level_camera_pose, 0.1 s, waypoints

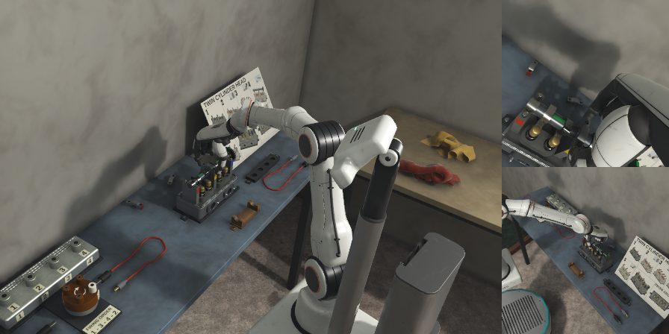R -43 1155 1576, 1 100 2, -85 0 53, 33, tips 21 30 176, 20 104 178, 9 64 89, -15 61 79, -31 59 72. Base. Camera 2146, 5 59 81, 100 -9 0
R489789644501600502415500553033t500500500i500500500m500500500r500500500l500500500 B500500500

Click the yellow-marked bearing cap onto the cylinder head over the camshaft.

R489789644501600501415500553017t503537490i506462489l501500500
